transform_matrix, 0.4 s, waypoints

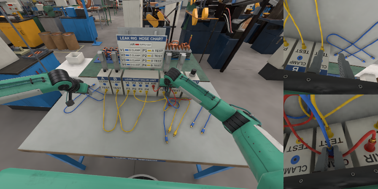R 735 -131 940, 50 0 -87, 1 100 0, 14. L 573 377 1007, 50 -1 -87, 1 100 0, 35. Base. Camera 137 7 1461, 70 5 -71, 7 -100 0
right matrix: -0.867 0.008 0.498 0.735 0.007 1.000 -0.003 -0.131 -0.498 0.001 -0.867 0.940; gripper: 0.014
left matrix: -0.866 0.011 0.500 0.573 0.008 1.000 -0.007 0.377 -0.500 -0.002 -0.866 1.007; gripper: 0.035
base: 0.000 0.000 0.000

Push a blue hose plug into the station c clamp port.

right matrix: -0.868 0.007 0.496 0.734 0.007 1.000 -0.003 -0.130 -0.496 0.000 -0.868 0.942; gripper: 0.031
